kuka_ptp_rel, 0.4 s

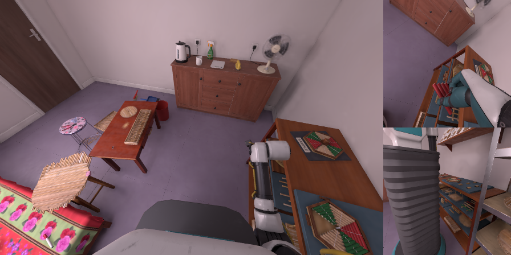R joints 5 10 108 -6 -89 20, 423 -321 919, -18 -4 -98, 91 -37 -16, 0, tips 20 27 128, 20 41 64, 6 36 73, -13 107 121, -19 34 63. Torso joints 454. Base. Camera 68 5 1554, 65 8 -76, 12 -99 0

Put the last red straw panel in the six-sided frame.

PTP_REL {A1 0.27, A2 0.07, A3 0.43, A4 0.08, A5 -0.69, A6 -0.09}
